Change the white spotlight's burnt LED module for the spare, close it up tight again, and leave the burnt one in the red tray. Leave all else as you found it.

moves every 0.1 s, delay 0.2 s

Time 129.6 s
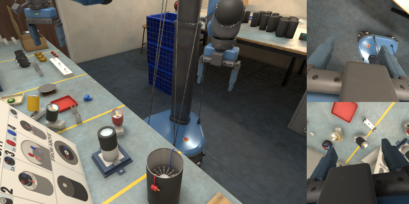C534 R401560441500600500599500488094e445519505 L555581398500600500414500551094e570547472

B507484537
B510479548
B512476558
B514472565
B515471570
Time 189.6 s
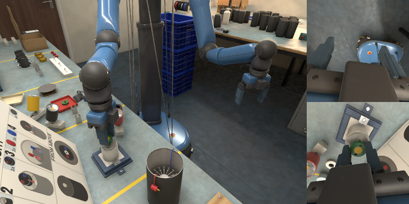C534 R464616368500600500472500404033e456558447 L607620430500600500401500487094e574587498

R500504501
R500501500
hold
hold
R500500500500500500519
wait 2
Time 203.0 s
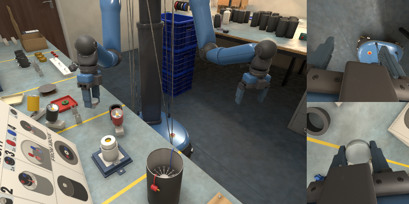C534 R442610409499597477472477407048e447592492 L608620431500600500401500487094e574587499

R527496449509500498500
R524498456511500499500
R521498462513500500500
R521498464512500500500
R521498462
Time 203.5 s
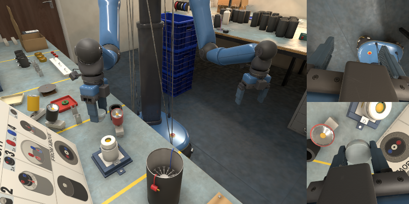C534 R456607383500600495472495404048e452574462 L608620430500600500401500487094e574587498

R518500465
R511504477
R505507489
hold
hold
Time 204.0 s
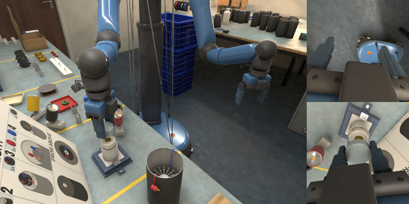C534 R464608368500600500472500404048e457558447 L608620430500600500401500487094e574587499

hold
R500500500
R500502500
R500507500
R500510501
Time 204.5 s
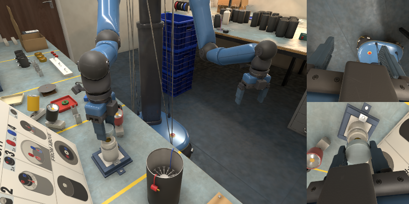C534 R464609368500600500472500404048e456558447 L608620430500600500401500487094e574587499

R500511501
R500509500
R500505500
hold
hold
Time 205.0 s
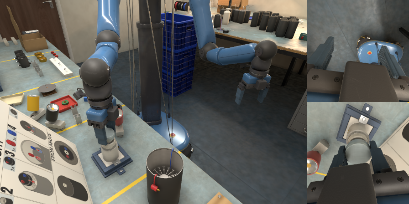C534 R464613368500600500472500404048e456559448 L608620430500600500401500487094e574587498

R500501501500500500519
hold
hold
hold
hold
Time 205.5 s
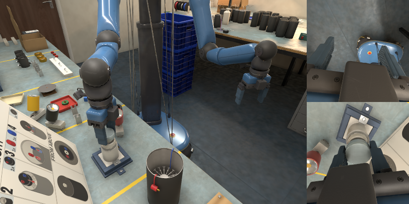C534 R464613368500600500472500404048e456559448 L608620430500600500401500487094e574587498

hold
R500496500
R500488500
R500479501500499500509
R499471506501498500500
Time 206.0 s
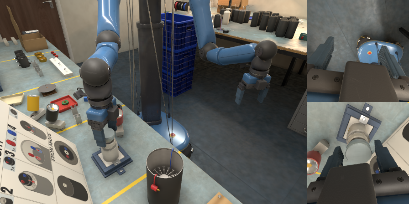C534 R464613368500600500472500404067e456559448 L608620430500600500401500487094e574587499

R499472513499498500500
R498483522494498499500
R497494530491497499500
R496499536489497499500
R496502543488497499500
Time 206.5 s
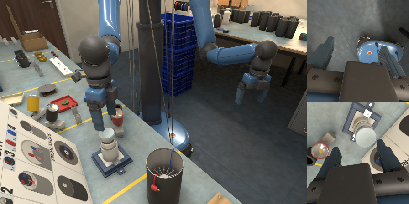C534 R464601375501600494476494403076e456565453 L608620430500600500401500487094e574587498

R496504549487496500500
R496504554488495500500
R495506559491496500500
R494511560496496501500
R495518558501495502500
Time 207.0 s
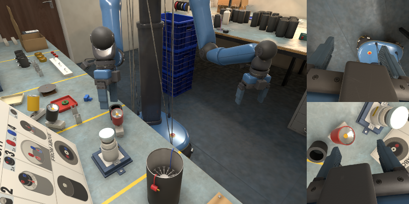C534 R462602401503596471483472406076e453587482 L608620430500600500401500487094e574587498

R496532547508495502500
R497542533513495502500
R498537518512496502500
R499525508508498501500
R500512503504499501500
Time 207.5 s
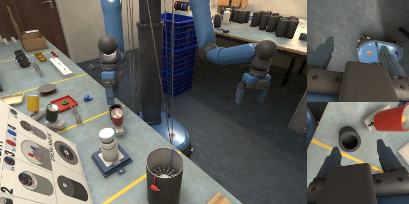C534 R459617426502598481492481402076e451596508 L608620431500600500401500487094e574587499

hold
hold
hold
R500507500503500500500
R500515501506500500500
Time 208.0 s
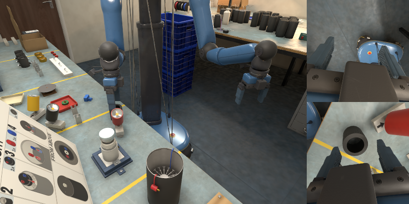C534 R459622428501599486494486401076e451596509 L608620430500600500401500487094e574587498

R500526502509500501500
R499533502510500501500
R500528501506500501500
R500518501
R500508501
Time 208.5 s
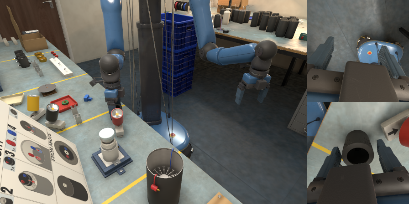C534 R459634428500600500494500400076e451595506 L608620430500600500401500487094e574587499

hold
hold
R500500500500500500472
hold
hold
hold
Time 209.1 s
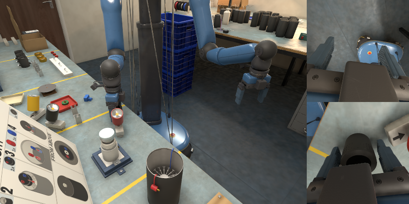C534 R459638428500600500494500400076e451595506 L608620430500600500401500487094e574587499

hold
hold
hold
hold
R500493500
R500485500499498500500
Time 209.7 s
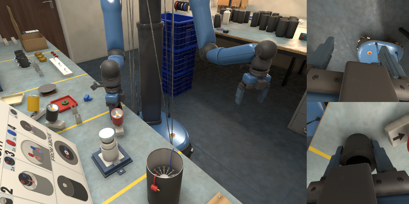C534 R459638428500600500494500400057e451595506 L608620430500600500401500487094e574587499

R500474498495492500500
R499462495490485500500
R498451491485480501500
R497444485482476502500
R494446475483473505500
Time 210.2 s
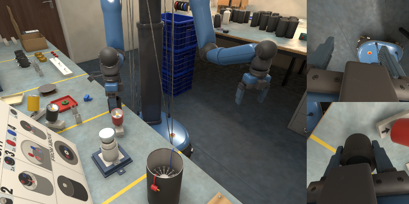C534 R459624427501599489511489401057e451595507 L608620430500600500401500487094e574587498

R490454464485472508500
R488471454493473509500
R488487447501476510500
R495496444505477509500
R505499444508477507500
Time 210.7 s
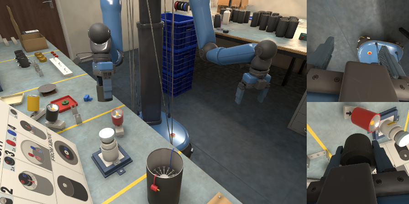C534 R454600408502594467559473424057e450593495 L608620431500600500401500487094e574587499

R512500450511478505500
R516500456513480504500
R517500461513483504500
R517500466512485503500
R516501471510486502500
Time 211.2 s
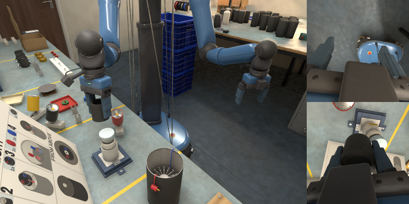C534 R459600378501599490589495454057e454571458 L608620430500600500401500487094e574587499

R511504480506489501500
R507507490502492500500
R504506497
hold
hold
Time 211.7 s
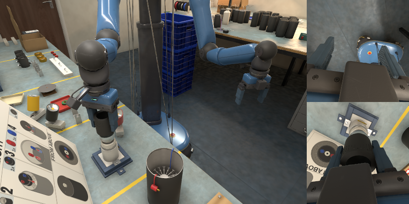C534 R464602368500600501596500471057e456557447 L608620430500600500401500487094e574587499

hold
R500505500
R500510500
R500515500
R500518500
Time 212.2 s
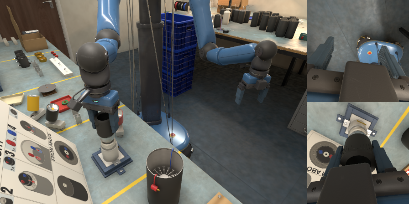C534 R464604368500600500596500471057e457557447 L608620430500600500401500487094e574587499

R500522501
R500524501
R500520500
R500513500
R500506500
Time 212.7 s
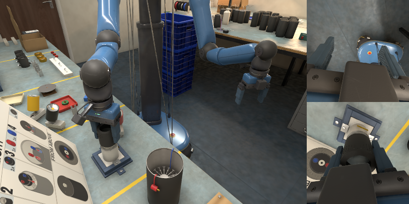C534 R464616368500600500596500471057e457558448 L608620430500600500401500487094e574587498

hold
hold
hold
R500502500500523500500
R500502500500546500500
R500502500500553500500
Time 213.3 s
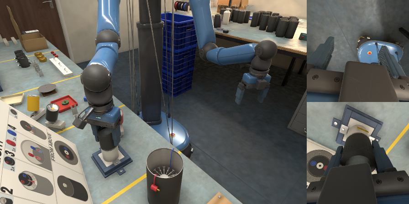C534 R464617368500600500596500471057e456558447 L608620430500600500401500487094e574587499

R500502500500553500500
R500502500499554500500
R500502500499555500500
R500502500499555500500
R500502500499554500500
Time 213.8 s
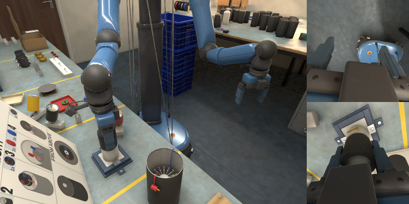C534 R464618368500600500521500402057e457558447 L608620430500600500401500487094e574587499

R500501500499554500500
R500501500499554500500
R500501500499554500500
R500501500499554500500
R500501500499555500500
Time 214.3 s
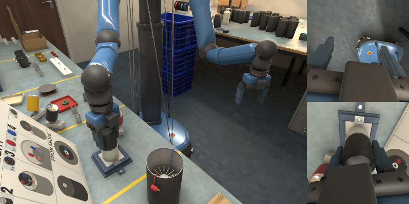C534 R464618368500600501434500425057e457558447 L608620430500600500401500487094e574587498

R500501500499554500500
R500501500499554500500
R500501500499554500500
R500501500499554500500
R500501500499554500500
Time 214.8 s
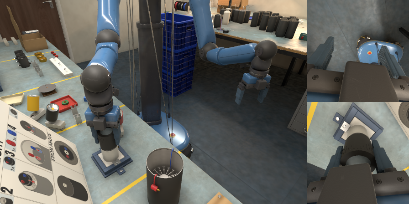C534 R464618368500600501402500518057e456558447 L608620430500600500401500487094e574587498

R500501500499554500500
R500501500499554500500
R500501500499554500500
R500501500499554500500
R500501500499554500500
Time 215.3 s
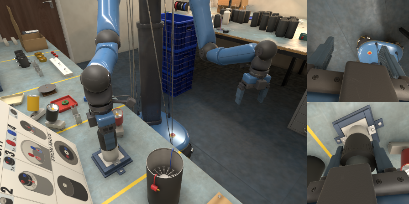C534 R464618368500600501465500594057e456558447 L608620430500600500401500487094e574587499

R500501500499554500500
R500501500499554500500
R500501500499550500500
R500501500500531500500
R500501500500511500500
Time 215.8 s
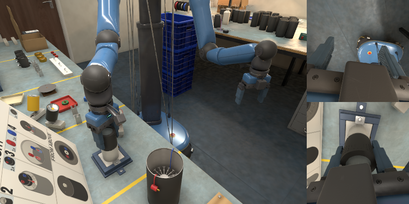C534 R464618368500600500570499572057e456558447 L608620430500600500401500487094e574587499

hold
hold
R500501500500500500510
hold
hold
hold
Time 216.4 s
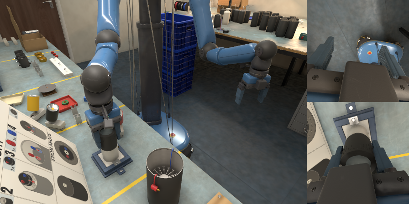C534 R464618368500600500582499557057e456558447 L608620430500600500401500487094e574587499

hold
hold
R500499501499496500500
R500499501499477500500
R500500500500456501500
